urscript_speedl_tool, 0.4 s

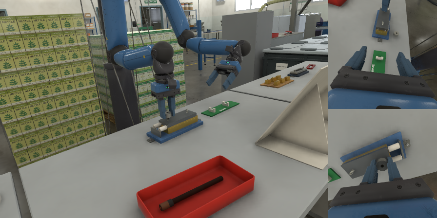R -12 309 767, 0 100 0, -89 0 -45, 28. L 215 262 957, -64 59 -50, -62 0 79, 80. Base. Camera 390, -3 35 94, 100 8 0

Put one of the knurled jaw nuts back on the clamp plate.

speedl(in_tool([0.001, 0.000, 0.016, 0.00, 0.00, 0.00]), a=5) # right
rq_move(255) # right
speedl(in_tool([0.000, 0.000, 0.000, 0.00, 0.00, 0.00]), a=5) # left
rq_move(39) # left
set_base([0.000, 0.000, 0.000])
